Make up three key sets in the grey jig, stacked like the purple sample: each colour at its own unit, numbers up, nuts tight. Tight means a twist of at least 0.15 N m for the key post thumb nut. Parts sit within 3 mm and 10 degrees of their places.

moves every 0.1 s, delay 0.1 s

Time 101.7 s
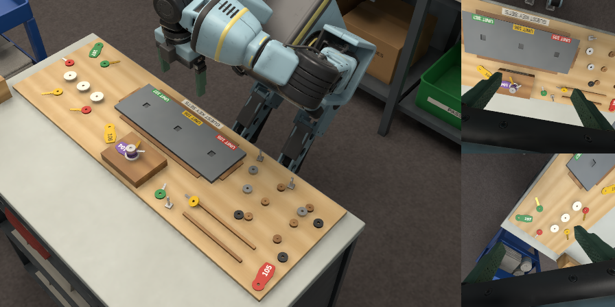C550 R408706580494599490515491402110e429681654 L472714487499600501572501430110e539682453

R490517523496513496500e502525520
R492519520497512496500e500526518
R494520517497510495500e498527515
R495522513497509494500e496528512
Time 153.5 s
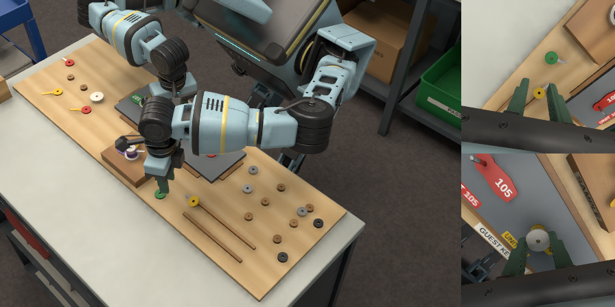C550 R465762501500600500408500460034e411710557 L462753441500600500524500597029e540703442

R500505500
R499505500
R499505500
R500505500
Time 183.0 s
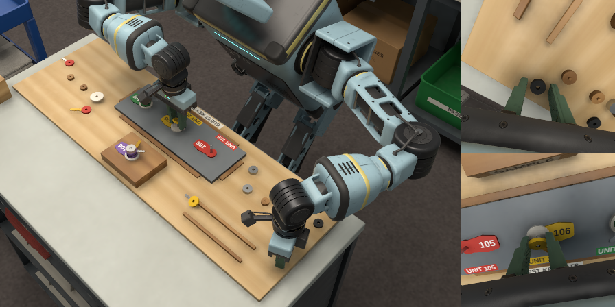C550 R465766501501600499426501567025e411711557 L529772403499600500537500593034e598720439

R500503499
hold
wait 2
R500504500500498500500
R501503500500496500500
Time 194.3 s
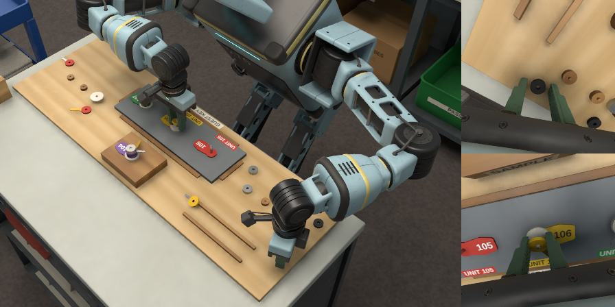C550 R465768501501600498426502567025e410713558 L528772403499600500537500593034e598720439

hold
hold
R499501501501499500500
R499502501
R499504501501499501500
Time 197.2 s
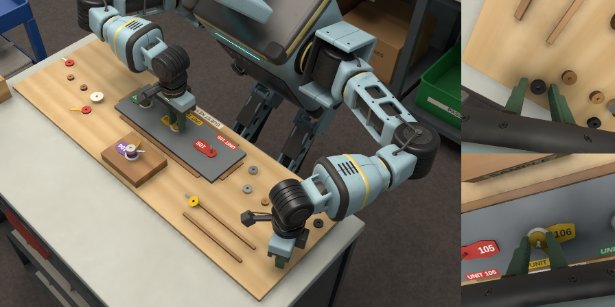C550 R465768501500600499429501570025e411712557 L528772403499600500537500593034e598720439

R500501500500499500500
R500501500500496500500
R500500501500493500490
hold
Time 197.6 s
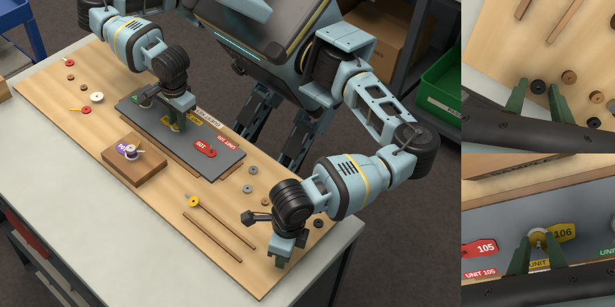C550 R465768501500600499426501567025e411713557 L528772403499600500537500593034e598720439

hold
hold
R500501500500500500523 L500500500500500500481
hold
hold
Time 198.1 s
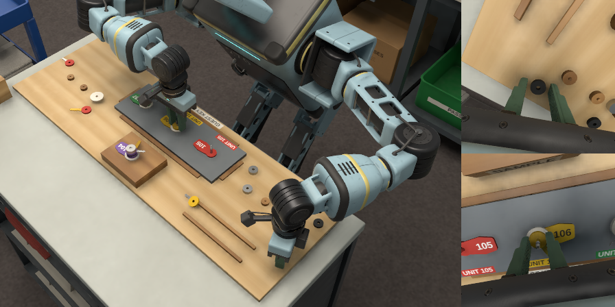C550 R465768501500600499424501565029e411713557 L528772403499600500537500593030e598720439

hold
R500495500 L500495501
R500486500 L499486503
R495480503500497500500 L492482512500500500490
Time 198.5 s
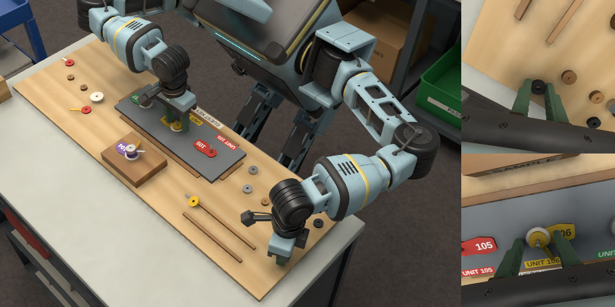C550 R465767501500600499424501565048e411713557 L528771403499600500537500593021e598720439

R485480508500492500500 L482485527
R472486515500485500500 L473489540
R460493521500479500500 L469492547
R452498525500475500500 L468494549500500500500e481491495
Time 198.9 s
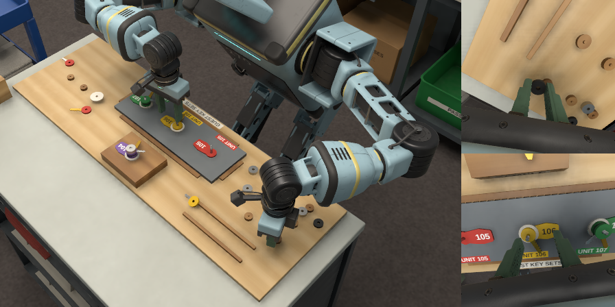C550 R458759504500600499417501555048e407710563 L521765414499600500537500593021e595718438

R449500526500473500500 L468494550e477489495
R449501527501472500500 L467494550e473488495
R449502528501472500500e486509546 L467494550e468489495
R449502527500472500500e490507547 L467493549e465488496
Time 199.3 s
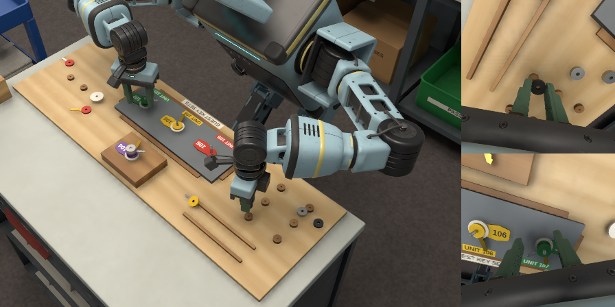C550 R437759516501600500402501519048e398715582 L507762436499600500537500593021e585714436

R450504527500473500500 L467494549e461487498
R453505525500475500500 L467494550e457485501
R459505522500478501500 L467494550
R469507517500482501500 L467495550
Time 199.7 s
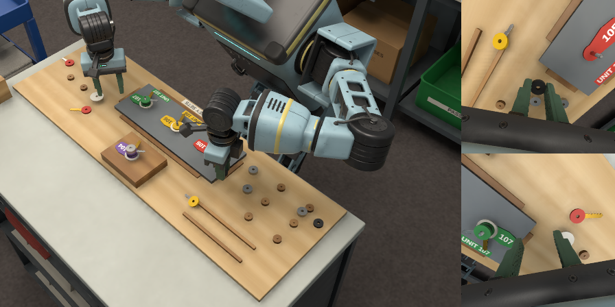C550 R415760527501600500402501479048e394718601 L493759458499600500537500593021e568708435

R479508510500488500500 L467496550
R488507505500494500500 L467497549
R495504502 L467497549e450487519
R499501501500499500500 L469498548500500501500
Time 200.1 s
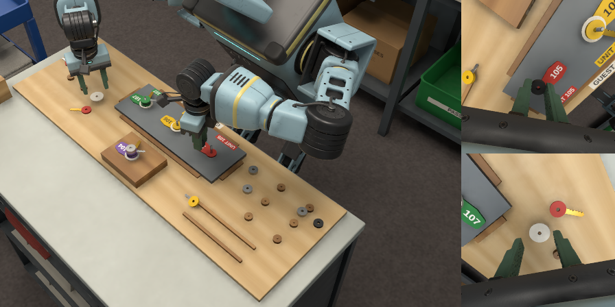C550 R405763533500600500408500461048e394721608 L479758480500600501537500593021e546703440

L472500544
L477504536
L483507524
L491506513
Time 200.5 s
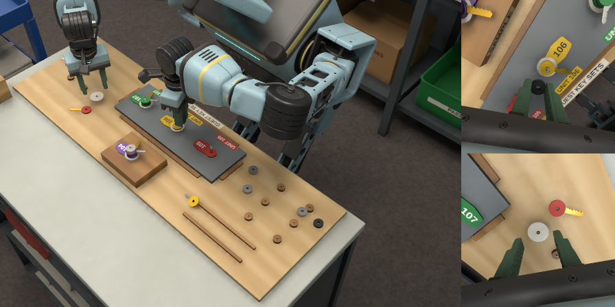C550 R405764533501600500408500460048e394721609 L467758499499600500537500593021e527700449

L497503505
hold
hold
L500500500
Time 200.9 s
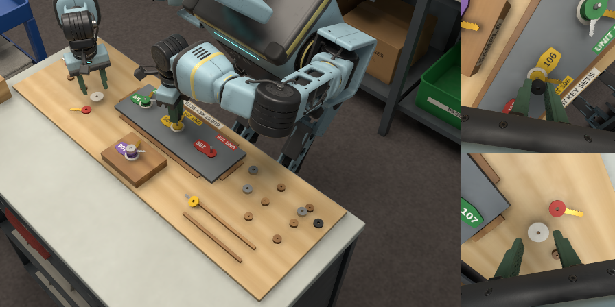C550 R405764533500600500408500460048e394721609 L464759502499600501537500593021e523701451

R500502500 L500501500
R500504500 L499503499
R500505500 L499505499
R500505500 L499505500
R500505500 L499505500
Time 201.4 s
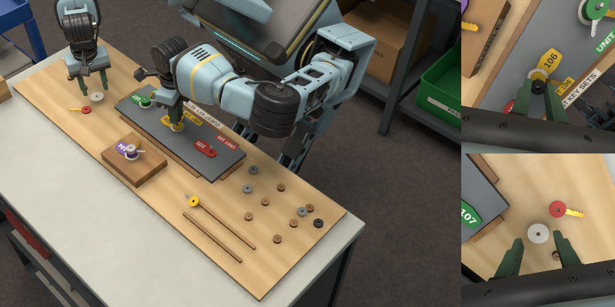C550 R405765533500600500408500460048e394722609 L464761502499600501537500593021e523701451

R500505500 L500506500
R500505500 L500506500
R500506499 L500505500
R500506499499500500500 L500505500
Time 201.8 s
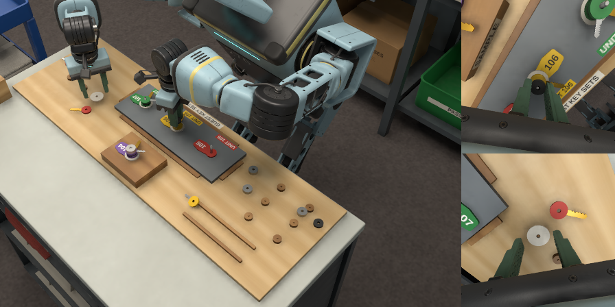C550 R405767533500600500408500460048e394723609 L464763502499600501537500593021e522703451

R500505500 L500505500
R500505500 L500505500
R500505500 L500505500
R500504500 L500506500500500499500
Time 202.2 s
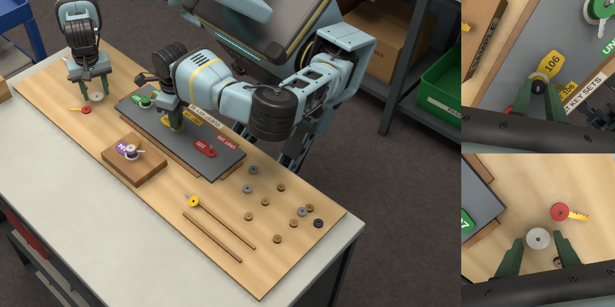C550 R405770533500600499408500460048e394724609 L464765502499600500537500593021e522704450

hold
hold
hold
hold
hold
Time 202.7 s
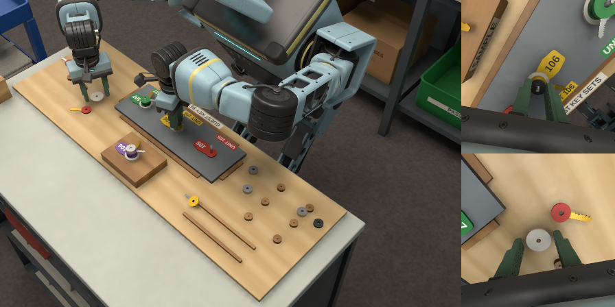C550 R405771533500600499408500460048e394724609 L464765502499600500537500593021e522704451

R499501499
hold
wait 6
L500500500500500500500
hold
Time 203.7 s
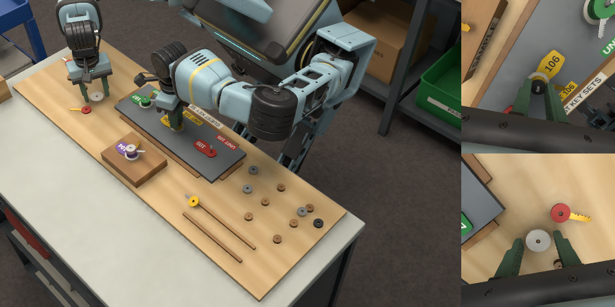C550 R405771533500600499408500460048e394725609 L464765502499600500537500593021e522704451

hold
hold
L500500500
hold
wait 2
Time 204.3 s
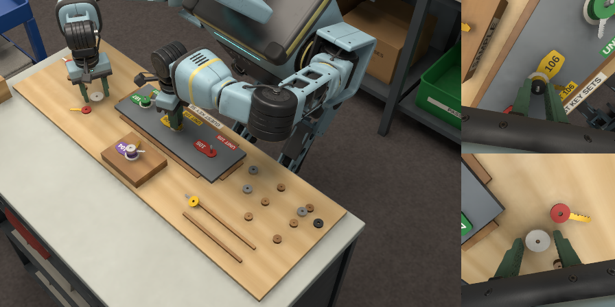C550 R405771533500600499408500460048e394725609 L464765502499600500537500593021e522703451

R500500500500500500480 L500500500500500500510
L500500500500500500508
hold
hold
L500499500
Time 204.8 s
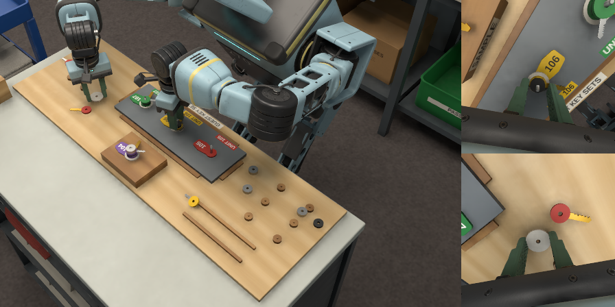C550 R405771533500600499408500460034e394725609 L464765502499600500537500593029e522703451

R500500500500500500491 L500493500
R501498499 L502487496
R504490498 L508484482
R510483493 L514484468
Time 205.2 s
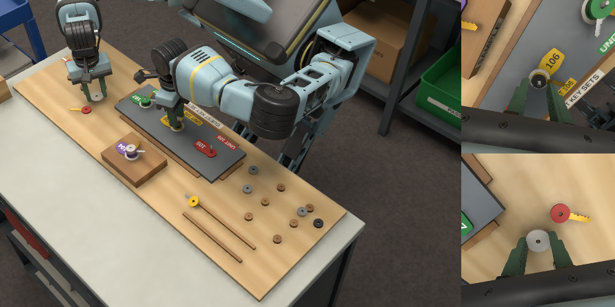C550 R405770532501600499408500460034e394724609 L464761501499600500537500593029e523702451

R525481483 L520488455
R539484474 L523492448
R548486469 L524494445e544503482
R552487466 L523494445
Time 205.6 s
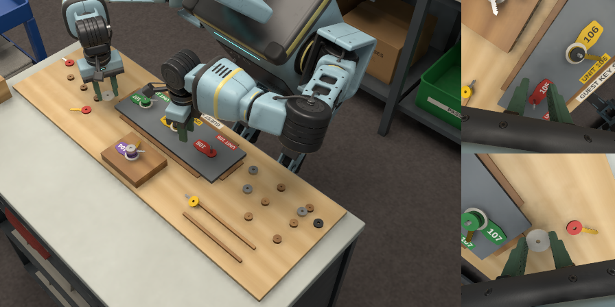C550 R417763524500600499408500460034e394721600 L473756481499600501537500593029e538703442

R553490466500500500500e512487447 L523493445
R553493466e517487448 L523494446
R553495465500500500500 L524494445499500499500
R553498465 L524494445
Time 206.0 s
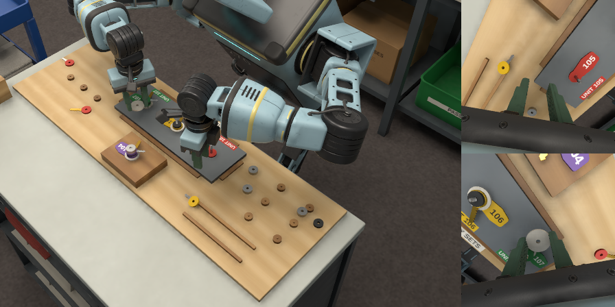C550 R441758509500600499408500460034e399716577 L483753457499600500537500593029e556705437

R553499465 L523494446
R554498465 L522495447e524503499
R554498465 L521498451
R553499466 L519502457500500500500
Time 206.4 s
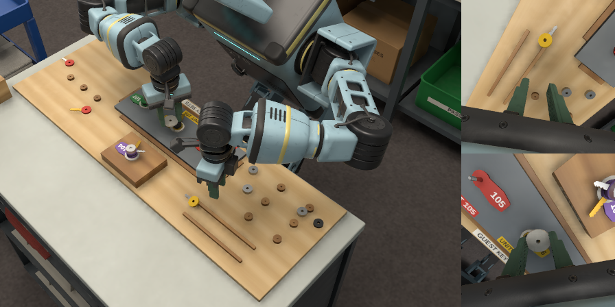C550 R464758494500600500408500460034e412713555 L493751433499600500537500593029e569708435

R549501468 L514505468
R543503471 L508505480
R532506479 L503503491
R520508487
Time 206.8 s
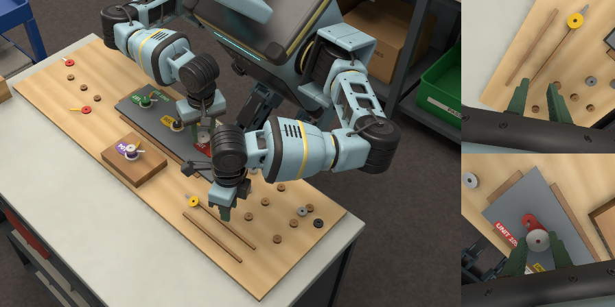C550 R485758480500600500408500460034e430712538 L498753420499600500537500593029e573710435

R508505494 L500500500
hold
R499500500
hold
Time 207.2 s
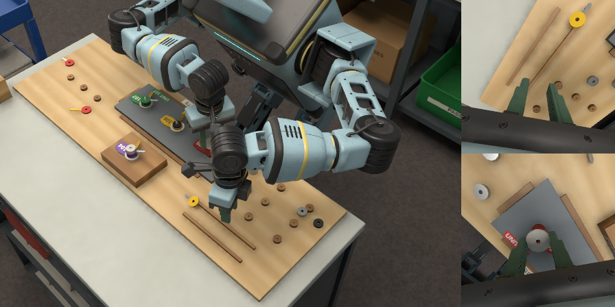C550 R488760478500600499408500460034e435713534 L498753420500600500537500593029e574711435

hold
R500500500
R500501500498500499500
R500502501494500498500
R499504502492500497500
R499505501494500498500
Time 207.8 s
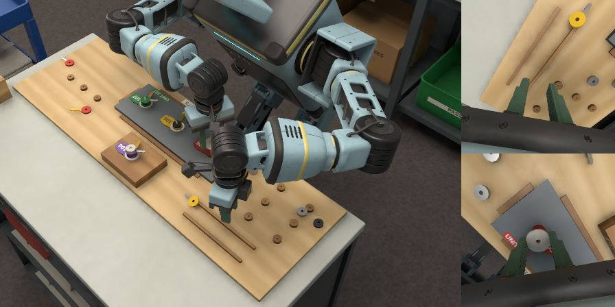C550 R488761478502600495408500460034e433713535 L498753420499600500537500593029e574711435

R500505500497500499500
R501505499
R500505500
R500506500
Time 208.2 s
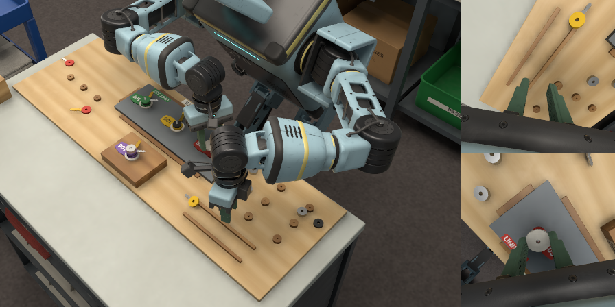C550 R488763478504599489408499460034e430715537 L498753420499600500537500593029e574711435

R500506500
R500506500
R500505500
R500505500
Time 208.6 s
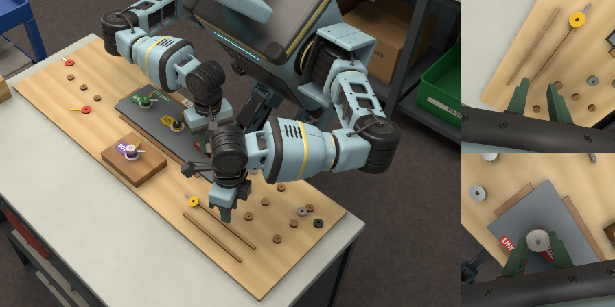C550 R488765478504599489408499460034e430716537 L498753420500600500537500593029e574711435

R500506500
R500506500
R500505500
R500505500
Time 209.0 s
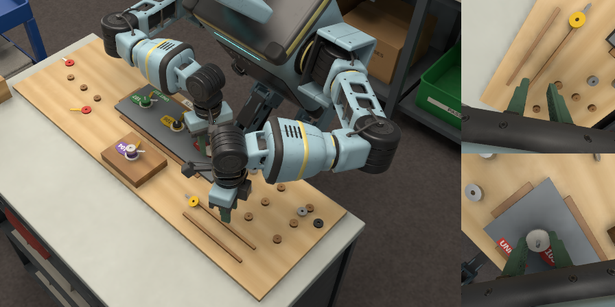C550 R488768478504599489408499460034e430718537 L498753420500600500537500593029e574711435

R500504500
hold
hold
R500500500
hold
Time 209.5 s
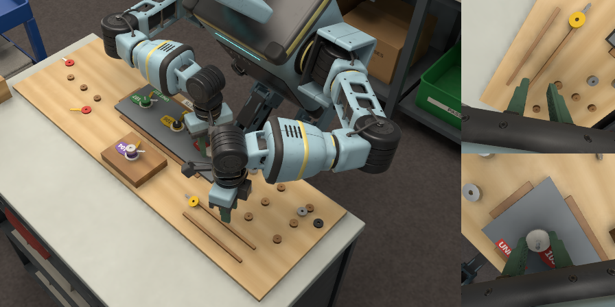C550 R488769478504599489408499460034e429718537 L498753420499600500537501593029e574711435

hold
hold
R500500500500500500510 L500500500500500500508
R500500500500500500508
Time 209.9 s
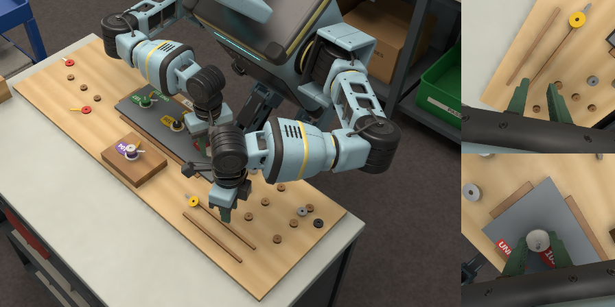C550 R488769478504599489408499460034e429718537 L498753420500600500537500593029e574711435

hold
hold
R500499500
R500492500
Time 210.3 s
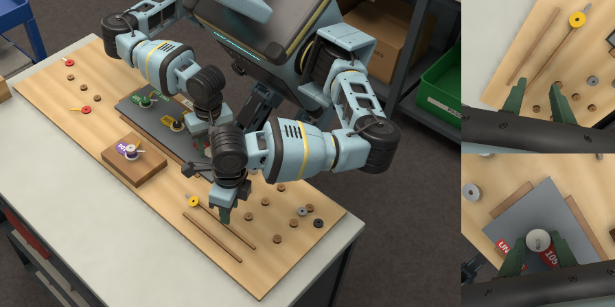C550 R488769478504599489408499460042e429718537 L498753420500600500537500593037e574711435

R499484500
R492479504500499500500
R482479509500496500500 L499500501
R467485516501492500500 L493503506
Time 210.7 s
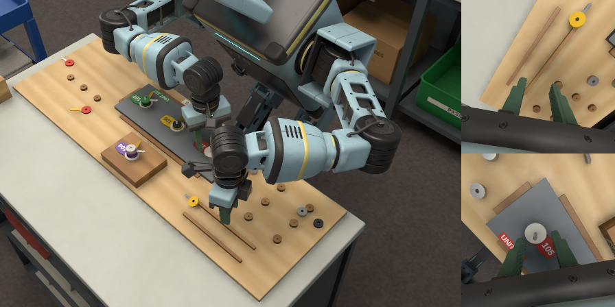C550 R486762479504599489409499459042e429715538 L498753420499600500537500593037e574711435

R454494522502489500500 L486507513500501500500
R446499526502488501500 L477513523500502500500
R445501527502487501500 L469517530500502500500
R445502527502487501500 L466519534500502500500
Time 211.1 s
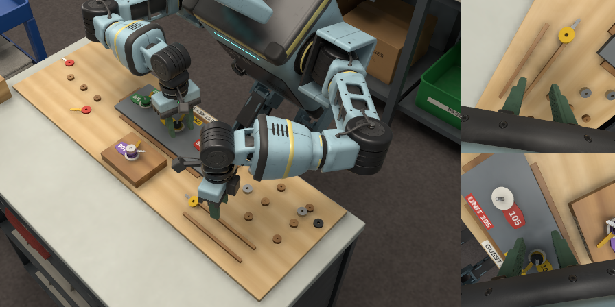C550 R466759489504600491417499444042e416716550 L491757428500600500539500592037e569711435

R445502526502487501500 L466519533e471503501
R445503526502487502500 L474517525501501501500e476501502
R445504526502487502500 L483513516
R446505526502488501500 L493508508500501500500
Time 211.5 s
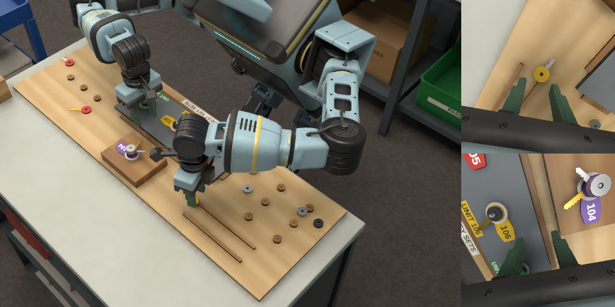C550 R441760501504600495430499429042e403718568 L478765440499600500540500592037e557712435

R446503526501488502500e486501539
R445505526501487502500
R445504525501487502500 L500500500
R449504524502488502500
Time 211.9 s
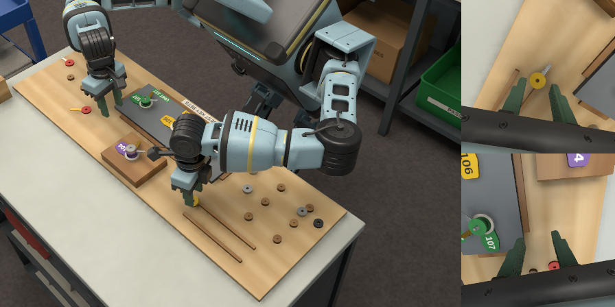C550 R417762512502600497444499417042e396721585 L477766442499600500541500591037e555713435

R455505521501489502500
R467507515501492501500
R479509510501495501500
R490507505
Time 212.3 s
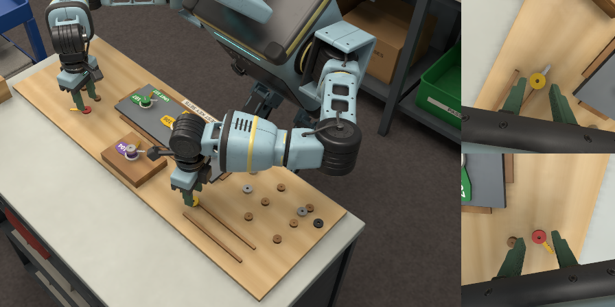C550 R400765520501600499457500410042e394723596 L477766442499600500541500591037e555713435

hold
hold
hold
hold
L499500499499493498523
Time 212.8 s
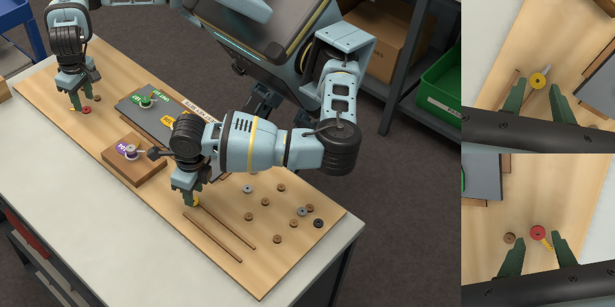C550 R398766521500600499458499409042e394724598 L477766442499600500541500591037e555713435

L499499499497485494500
L498499499496477491500
L497499499496471488500
L497499499497469487500
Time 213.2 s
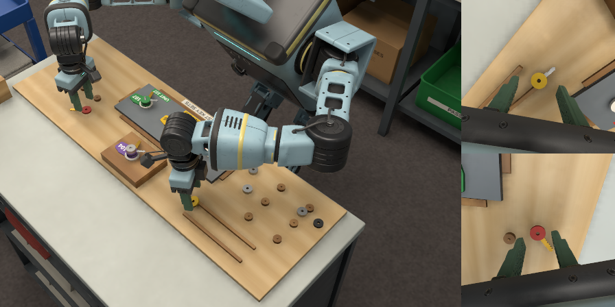C550 R398766521500600499458499409042e394724597 L476766441510600497516501599060e550711436

L497499500498468486500
L498499501500468486500e470495511
L497499502502469486500e472492513
L496498503504470487500e474493513
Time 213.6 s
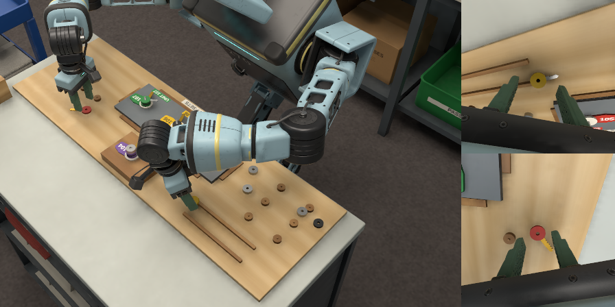C550 R398766521500600499458499409042e394724597 L475765441530595506468504595060e537710441

L496499504505471488500e477499511
L496499503504477491500e483502508
L498500502504484493500
L499499501502491497500
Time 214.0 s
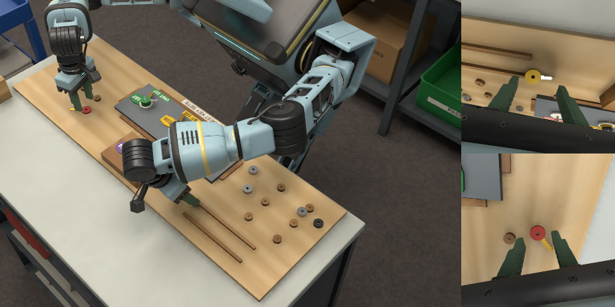C550 R398766521500600499458499409042e394724597 L473764442539588526435506576060e528709445

hold
L500500500500500500500
hold
hold
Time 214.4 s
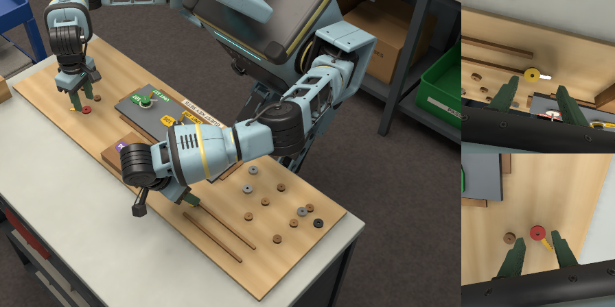C550 R399766521500600499458499409042e394724597 L473765443539587529432507573060e527710446

L499500501498490502460
L498501503495479505500
L498501504492470507500
L498501505490463507500
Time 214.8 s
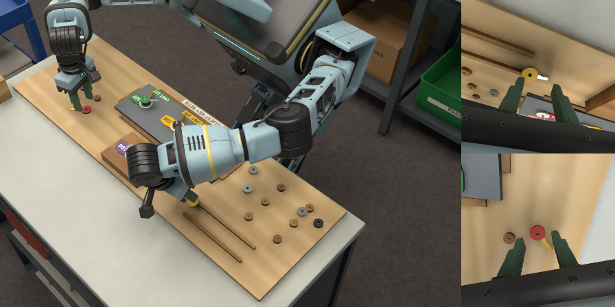C550 R398766521500600499458499409042e394724598 L473765443529590531418506557036e531709444

L497501505488460506500
L497502504488459504500e530482496
L498501504487459503500
L499501503487460501500
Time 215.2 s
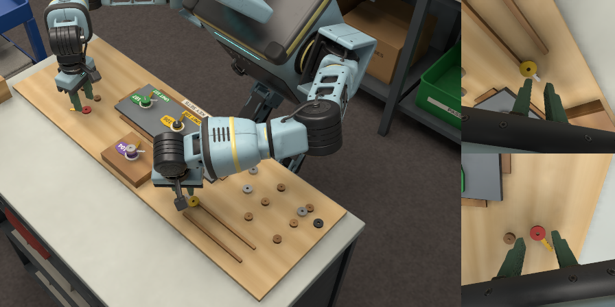C550 R398766521500600499458499409042e394724598 L472766445504597524400504499020e545703440

L500501502487460498500e509487503
L501501501488461497500
L501500501490468497500e499496502
L502500501493476496500
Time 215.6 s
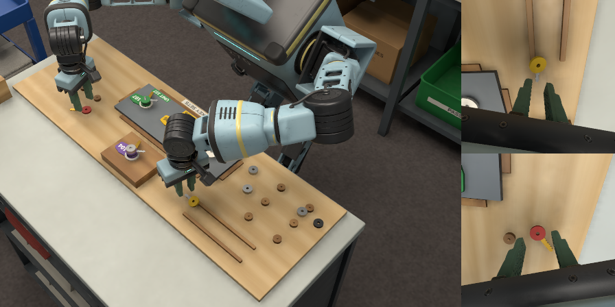C550 R398766521500600499458499409042e394724597 L472766446497600505417500444020e550696441

L502501500497487497500
L500500500499496499500
hold
hold
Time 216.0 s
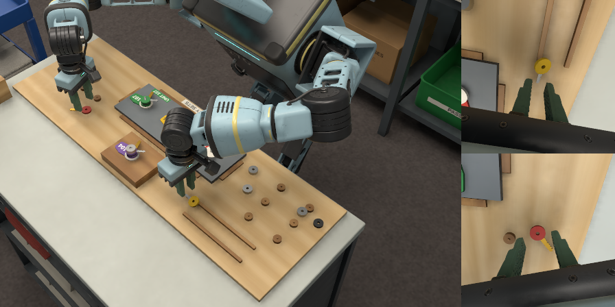C550 R398766521500600499458499409042e394724597 L472766446499600501428500431020e549695442

L499504499500499500500
L499509499
L499511499
L500511500
